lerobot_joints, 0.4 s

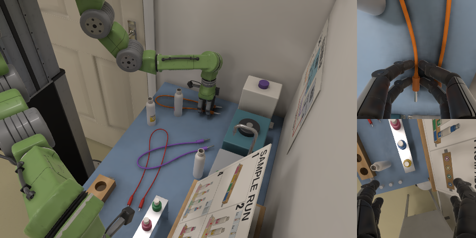R joints 27 13 61 43 117 156 100, 539 -417 276, 5 3 -100, 97 -22 4, 126, tips 18 -74 147, 18 74 147, -18 74 147, -18 -74 147. L joints 24 5 18 71 37 -112 -75, 475 368 16, 4 0 -100, -5 100 0, 5, tips 18 10 147, 18 -11 147, -18 -15 148, -18 13 148. Torso joints 806. Base. Camera 710 -512 867, -27 65 -71, 91 41 3
{"right_j1.pos": 27.1, "right_j2.pos": 13.5, "right_j3.pos": 61.3, "right_j4.pos": 42.9, "right_j5.pos": 116.5, "right_j6.pos": 155.8, "right_j7.pos": 100.2, "right_grip.pos": 100, "right_thumb_x.pos": 18.4, "right_thumb_y.pos": -73.9, "right_thumb_z.pos": 146.7, "right_index_x.pos": 18.4, "right_index_y.pos": 73.7, "right_index_z.pos": 146.7, "right_middle_x.pos": -18.4, "right_middle_y.pos": 73.7, "right_middle_z.pos": 146.7, "right_ring_x.pos": -18.4, "right_ring_y.pos": -73.7, "right_ring_z.pos": 146.7, "left_j1.pos": 24.0, "left_j2.pos": 5.0, "left_j3.pos": 17.7, "left_j4.pos": 71.0, "left_j5.pos": 37.3, "left_j6.pos": -111.9, "left_j7.pos": -74.6, "left_grip.pos": 4, "left_thumb_x.pos": 18.4, "left_thumb_y.pos": 9.8, "left_thumb_z.pos": 146.6, "left_index_x.pos": 18.4, "left_index_y.pos": -11.3, "left_index_z.pos": 146.8, "left_middle_x.pos": -18.4, "left_middle_y.pos": -14.5, "left_middle_z.pos": 147.6, "left_ring_x.pos": -18.4, "left_ring_y.pos": 13.5, "left_ring_z.pos": 147.7, "t1.pos": 806.1, "forward.pos": 0.0, "left.pos": 0.0, "turn_left.pos": 0.0}

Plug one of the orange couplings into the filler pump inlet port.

{"right_j1.pos": 27.1, "right_j2.pos": 13.5, "right_j3.pos": 61.3, "right_j4.pos": 42.8, "right_j5.pos": 116.5, "right_j6.pos": 155.9, "right_j7.pos": 100.2, "right_grip.pos": 100, "right_thumb_x.pos": 18.4, "right_thumb_y.pos": -73.8, "right_thumb_z.pos": 146.7, "right_index_x.pos": 18.4, "right_index_y.pos": 73.6, "right_index_z.pos": 146.7, "right_middle_x.pos": -18.4, "right_middle_y.pos": 73.6, "right_middle_z.pos": 146.7, "right_ring_x.pos": -18.4, "right_ring_y.pos": -73.6, "right_ring_z.pos": 146.7, "left_j1.pos": 24.0, "left_j2.pos": 5.1, "left_j3.pos": 17.7, "left_j4.pos": 71.0, "left_j5.pos": 37.3, "left_j6.pos": -111.8, "left_j7.pos": -74.7, "left_grip.pos": 0, "left_thumb_x.pos": 18.4, "left_thumb_y.pos": 2.4, "left_thumb_z.pos": 146.2, "left_index_x.pos": 18.4, "left_index_y.pos": -3.6, "left_index_z.pos": 146.4, "left_middle_x.pos": -18.4, "left_middle_y.pos": -14.2, "left_middle_z.pos": 146.3, "left_ring_x.pos": -18.4, "left_ring_y.pos": 13.2, "left_ring_z.pos": 146.3, "t1.pos": 806.1, "forward.pos": 0.1, "left.pos": -0.1, "turn_left.pos": 0.0}
